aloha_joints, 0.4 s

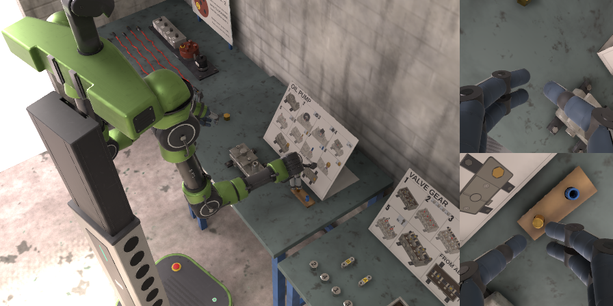R joints 19 1 88 39 -62 110, 537 -306 927, 15 -2 -99, -78 -62 -10, 19, tips 0 -19 146, 12 17 147, -12 17 147. L joints 0 -11 104 50 -54 94, 524 144 988, 46 -8 -88, 41 -87 29, 14, tips 0 16 145, 12 -15 147, -12 -15 147. Torso joints 817. Base. Camera -474 -1051 2517, 45 49 -75, 68 -73 -8
[0.007, -0.190, 1.816, 0.874, -0.947, 1.633, 0.11, 0.000, 0.016, 0.145, 0.012, -0.015, 0.147, -0.012, -0.015, 0.147, 0.324, 0.020, 1.534, 0.684, -1.076, 1.923, 0.15, 0.000, -0.019, 0.146, 0.012, 0.017, 0.147, -0.012, 0.017, 0.147, 0.817, 0.000, 0.000, 0.000]

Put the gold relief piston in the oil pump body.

[0.007, -0.193, 1.820, 0.874, -0.947, 1.633, 0.11, 0.000, 0.017, 0.146, 0.012, -0.016, 0.147, -0.012, -0.016, 0.147, 0.311, 0.155, 1.281, 0.646, -1.089, 1.962, 0.15, 0.000, -0.019, 0.146, 0.012, 0.018, 0.147, -0.012, 0.017, 0.147, 0.817, 0.000, 0.000, 0.000]
